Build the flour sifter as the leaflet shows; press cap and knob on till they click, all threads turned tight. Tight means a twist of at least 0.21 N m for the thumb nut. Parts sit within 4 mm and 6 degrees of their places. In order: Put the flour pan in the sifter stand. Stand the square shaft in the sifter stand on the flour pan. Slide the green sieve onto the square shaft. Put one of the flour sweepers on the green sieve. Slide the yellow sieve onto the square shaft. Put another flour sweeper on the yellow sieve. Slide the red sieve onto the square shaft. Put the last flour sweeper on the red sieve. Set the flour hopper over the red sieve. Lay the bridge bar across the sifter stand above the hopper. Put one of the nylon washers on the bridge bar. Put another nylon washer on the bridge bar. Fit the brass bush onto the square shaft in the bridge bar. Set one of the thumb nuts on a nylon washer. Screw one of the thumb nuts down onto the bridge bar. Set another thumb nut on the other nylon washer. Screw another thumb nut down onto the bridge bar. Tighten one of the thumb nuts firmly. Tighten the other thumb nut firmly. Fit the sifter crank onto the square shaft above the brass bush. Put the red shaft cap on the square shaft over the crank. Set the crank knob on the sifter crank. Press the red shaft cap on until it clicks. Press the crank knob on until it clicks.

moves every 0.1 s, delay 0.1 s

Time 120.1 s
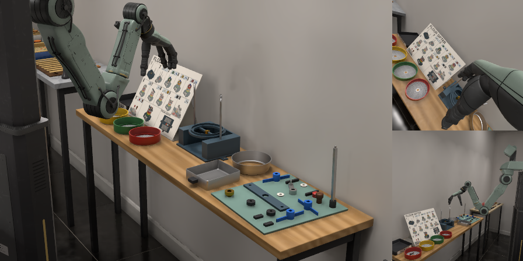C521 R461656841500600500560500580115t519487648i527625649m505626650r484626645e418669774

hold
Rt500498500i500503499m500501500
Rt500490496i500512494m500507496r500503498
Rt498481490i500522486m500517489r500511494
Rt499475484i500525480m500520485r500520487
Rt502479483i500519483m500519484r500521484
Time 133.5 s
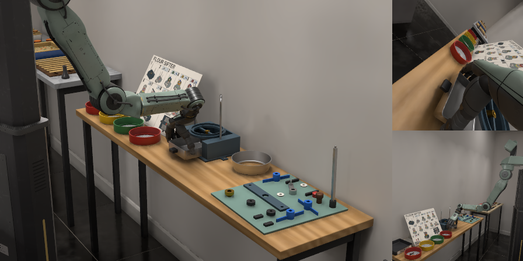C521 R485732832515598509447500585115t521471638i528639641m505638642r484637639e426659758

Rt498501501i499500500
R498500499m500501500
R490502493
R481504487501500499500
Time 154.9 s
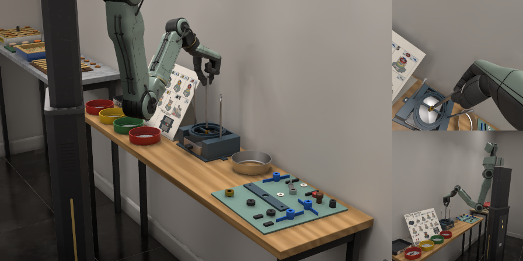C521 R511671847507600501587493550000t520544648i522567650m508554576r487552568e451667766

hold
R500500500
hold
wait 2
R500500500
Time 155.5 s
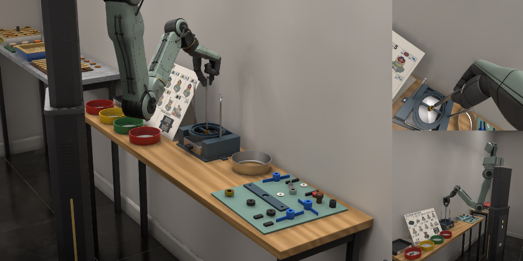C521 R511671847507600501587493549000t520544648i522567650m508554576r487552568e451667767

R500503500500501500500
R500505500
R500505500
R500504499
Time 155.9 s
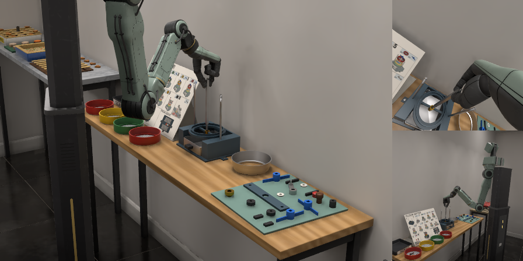C521 R511673847507600501588493548000t520544648i522567650m508554576r487552568e451667766

R500504499
R500504500
R499505500
R499504500
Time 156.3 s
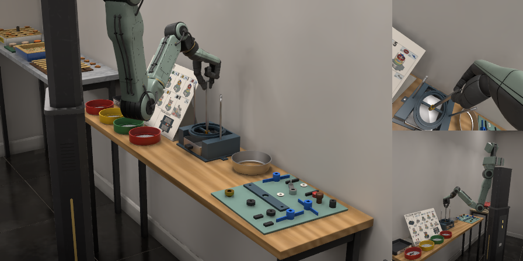C521 R511675847507600501588493548000t520544648i522567650m508554576r487552568e450667764

hold
hold
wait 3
R500505500
R500510499500501500500
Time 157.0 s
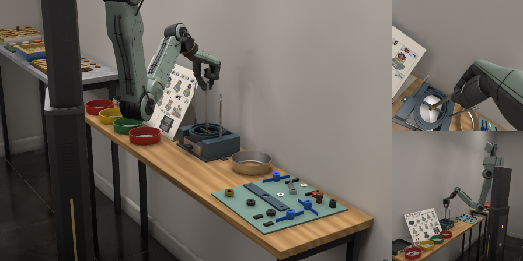C521 R511676847507600501588493548000t520544648i522567650m508554576r487552568e450668764

R500509499
R500505500
hold
hold
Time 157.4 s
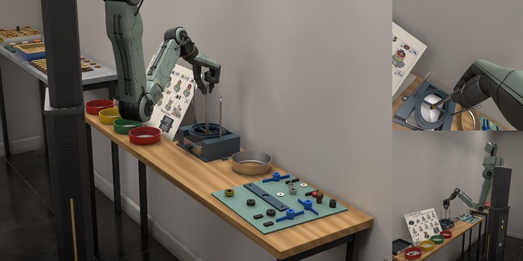C521 R511679847507600501588493547000t520544648i522567650m508554576r487552568e449668762

hold
R500500500t502509497i501491497
Rt501500500i500499500
Rt500499500i500501500
hold
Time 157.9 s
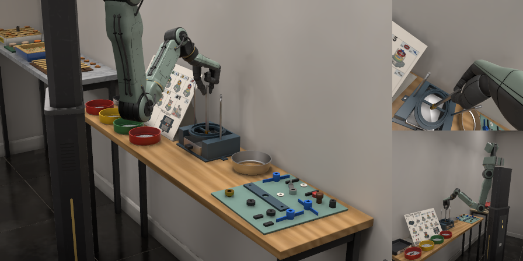C521 R511679847507600501588493547000t520542648i522568650m508554576r487552568e449668762

Rt500499500i500501500
hold
Rt500495500i499505500m500500501r500500501
Rt500491500i499510499m500501504r500498505
Rt500493500i499509500m500498508r500497508
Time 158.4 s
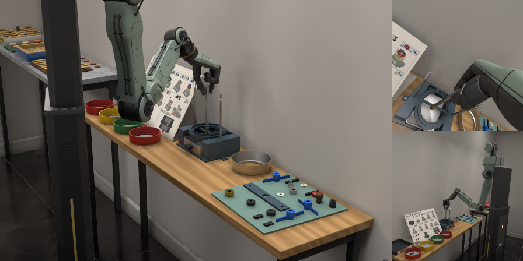C521 R511679847507600501588493547005t520539648i521572650m508554577r487552568e449668762

Ri499505500m500496507r500497508
Rm500499507r500499506
Rm500500506r500500504
R500495500m500501504
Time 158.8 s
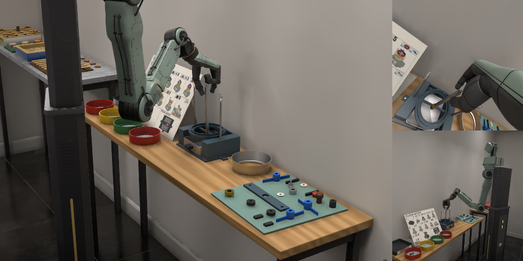C521 R511679847507600501588493547013t520534648i520579650m508552586r487548578e449668762

R500487500m500500503
R500480500r500500501
R500477500
R500479500
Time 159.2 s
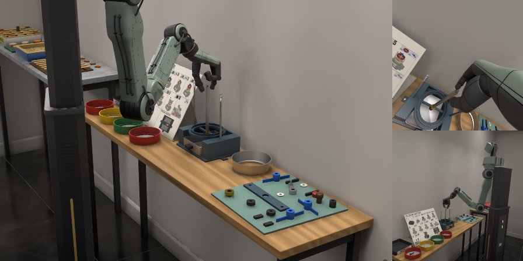C521 R511673847507600501588493547013t520533648i520579650m508552590r487549579e451667766

R501482500
R501488500
R500494500
hold
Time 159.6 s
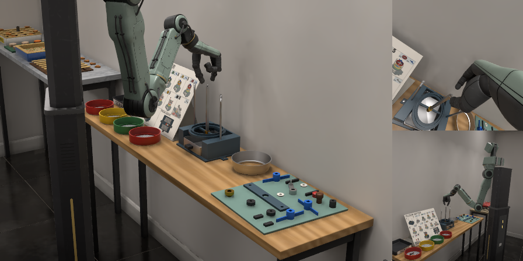C521 R511666847507600501588493547013t520533648i520579650m508552590r487549580e453666770

hold
hold
hold
hold
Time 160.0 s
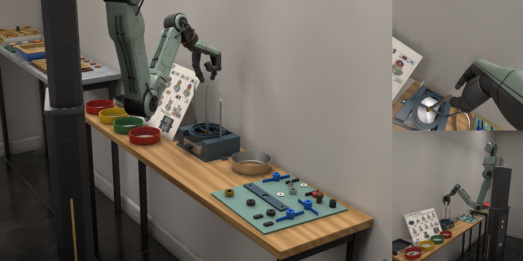C521 R511666847507600501588493547013t520533648i520579650m508552590r487549580e453666770

Rt500498501i500504501m499500502
Rt499486503i500517503m499499515r500498509
Rt499470502i503531502m498517542r499506537
Rt500462499i502537499m497554555r497534560
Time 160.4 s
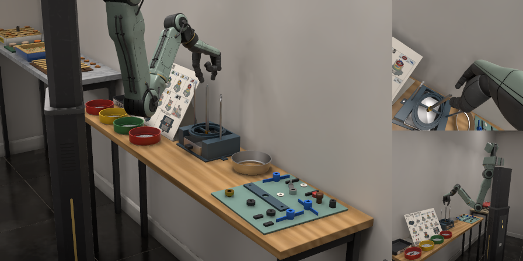C521 R511666847507600501588493547026t519525651i520590652m507551600r487547586e453666770

Rt501467496i502529496m498570541r495566554
Ri505516497m499556517r495569528
Rm500526501r501539505
Rm500509500r502519498
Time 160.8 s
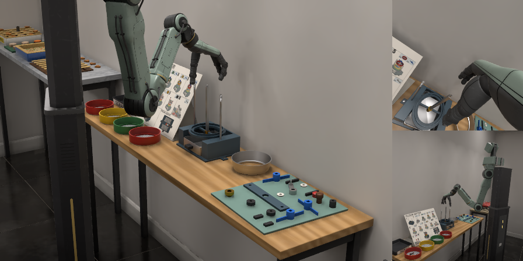C521 R511666847507600501588493547115t520488648i525624649m505621650r481614648e453666770

Rm500503500r502509498
hold
Rt500504501i500499500m500499499r500500499
R493496500t500510502i500496501m500496500r500495500
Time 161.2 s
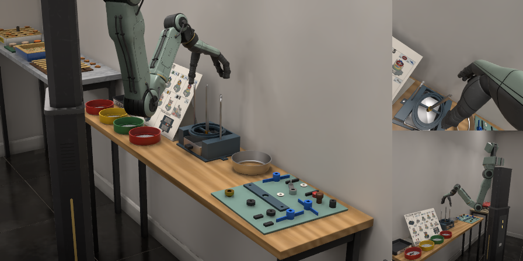C521 R511666847507600501588493547115t520487647i527625649m505626650r483626645e453666770

R482490501t500513502i500493501m500493500r500491500
R470492503501499500500t500513500i500491500m500490500r500490500
R460501506501498499500t500511500i500490500m500489500r500490500
R454510510500498499500t500509500i500490500m500489500r500490500
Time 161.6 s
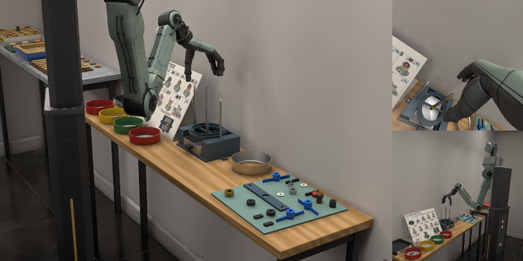C521 R501664848508600502588492548095t520502649i527615650m505617650r484616645e449667768

R453516514501497499500t500509500i500490500m500489500r500489500
R454520517501496499500t500510500i500489500m500489500r500489500
R455523519501496499500t500511500i500489500m500489500r500489500
R457525520502496499500t500510500i500489500m500489500r500489500
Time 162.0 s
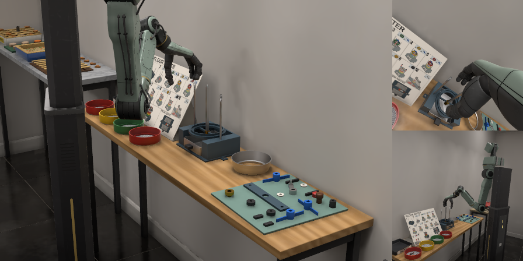C521 R481671855511599503585489552070t520513649i527602650m505603650r484602645e444668764

R458527521502496499500t500509500i500489500m500489500r500489500
R460528522502495499500t500508500i500489500m500489500r500489500
R461528523502495499500t500509500i500489500m500489500r500489500
R461528524503495499500t500509500i500489500m500489500r500489500
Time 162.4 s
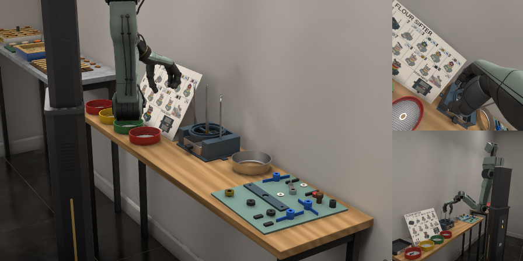C521 R463683865513599506581485557045t520525649i527588650m505589650r484588645e441668764

R462529524503495500500t500508500i500494500m500495500r500495500
R462530524502496500500t500504500i500496500m500495500r500496500
R462530524502496499500t500501500i500498500m500499500
R463530523503496499500t500506498i500495499m500496499
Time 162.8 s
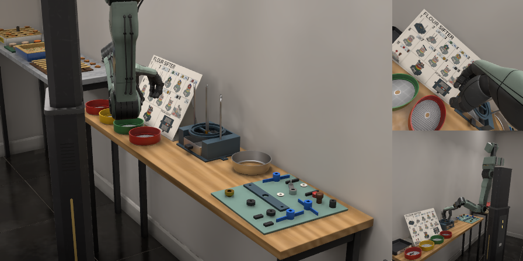C521 R446696875515598510577482561028t520533649i527579650m505580650r484580645e438667768

R463530523503496499500t500501500i500499500m500499500
R463530523502496500500
R462530522501496500500
R462530522501497500500
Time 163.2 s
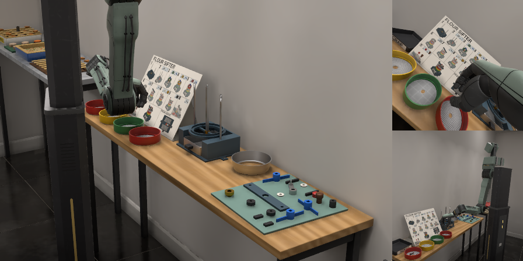C521 R429709886516598514573479565025t520534649i527578650m505578650r484579645e432665777

R463529521501498500500
R468524517
R475519513
R486511507501500501500
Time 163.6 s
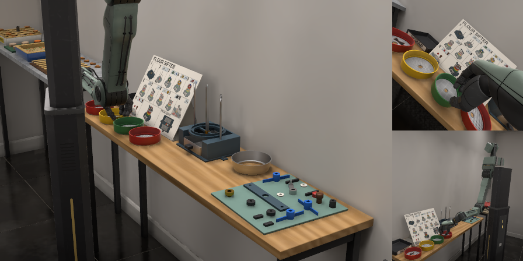C521 R414721894517597515571477566026t520534649i527578650m505578650r484579645e424660787

R496503502
hold
hold
hold
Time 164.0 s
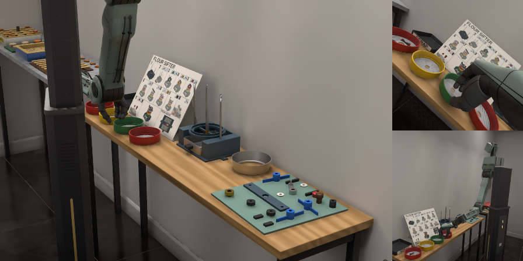C521 R412723895517597516572477566026t520534649i527578650m505578650r484579645e423659788

R500500501
hold
hold
hold
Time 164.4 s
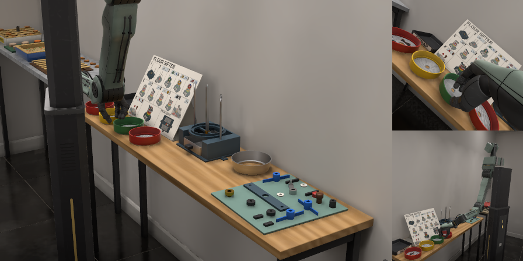C521 R412723895516597516571477566026t520534649i527578650m505578650r484579645e423659788

R500508500
R500517500
R500520500
R500518500
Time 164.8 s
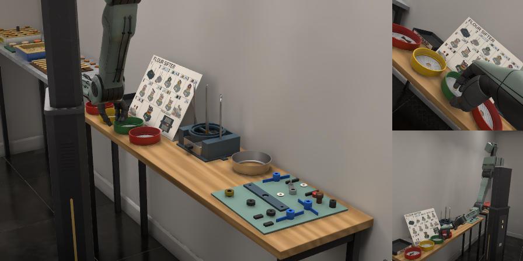C521 R412729895517597515571477566026t520534649i527578650m505578650r484579645e422659789

R500514500
R500510499
R500505499
hold
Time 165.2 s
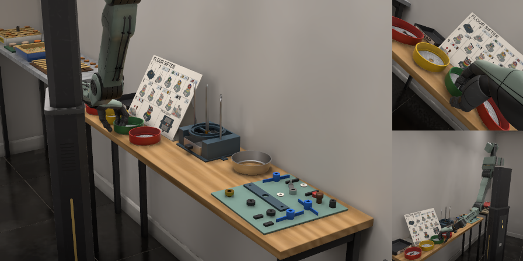C521 R412734895517597516571477566026t520534649i527578650m505578650r484579645e422658791

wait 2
Rt500504500i500496500m500496500r500497500
Rt500506500i500494500m500495500r500495500
Rt500506500i500494500m500495500
Rt500506500i500494500m500495500r500495500
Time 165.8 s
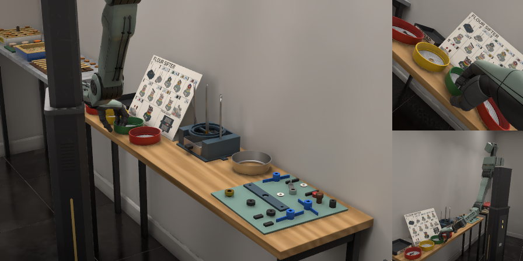C521 R412734895516597516571477566017t520538649i527573650m505575650r484575645e422658791

Rt500505500i500493500m500495500r500495500
Rt500505500i500493500m500494500r500495500
R500500500t500505500i500498500m500494500r500495500
Rt499506500i500500499m500494500r500495500
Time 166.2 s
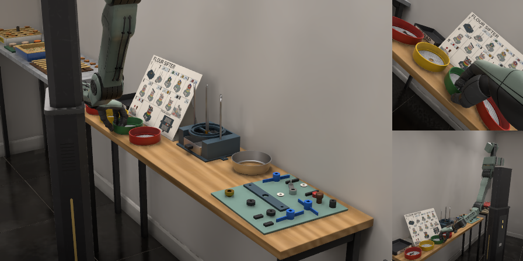C521 R412734895516597516571477566005t520544649i527567651m505568650r484569645e422658791

Rt499502499i500498499m500497500r500495500
Rt501513495i500488496m500498498r500498499
Rt503525489i499480493m501495496r501496498
Rt504535483i499476490m501493495r501495498
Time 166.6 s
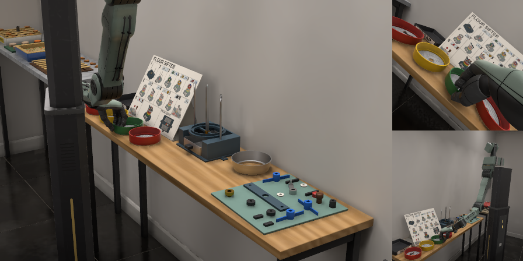C521 R412734895516597515571477566000t520546649i527566650m505563649r483567646e422658791

Rt504534484i499478491r501495498
R500496500i500478490m500494497
R500491500i502477490r500495498
R500487500t502531485r500496498
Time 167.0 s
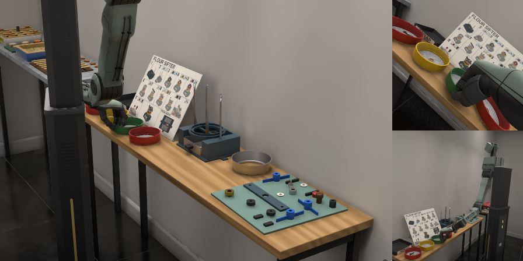C521 R412733895516597515571478566000t523548648i527566651m505562648r484566645e422658790

R500487500t498532485i496478490
R500490500
hold
hold
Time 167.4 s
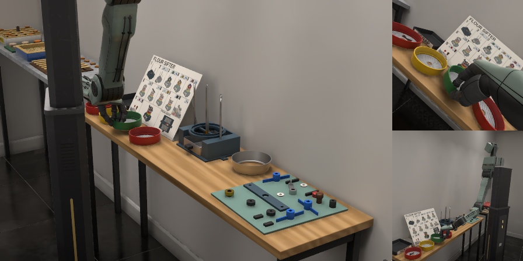C521 R412728895516597515571478566000t527546649i535563650m505561648r484568646e423659789

Rt494535484i491481491m500496498r501492497
hold
hold
hold
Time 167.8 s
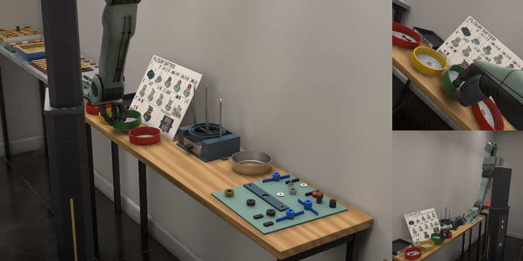C521 R412728895516597515572478566000t526546649i533564650m505561648r484568646e423659789

hold
R501486499t494534484i494479490m501496498
R503470497
R507457493499502500500
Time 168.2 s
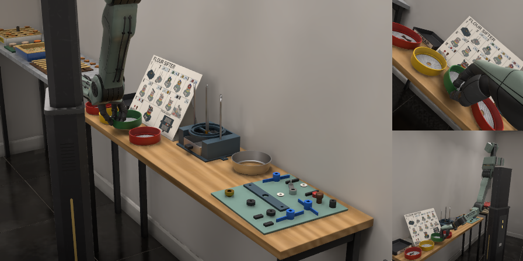C521 R412724895516597516571478566000t522547648i525565650m505562648r484566645e424660787

R512450488499504500500
R517448483499505500500
R523449478499506500500
R529451474498507499500
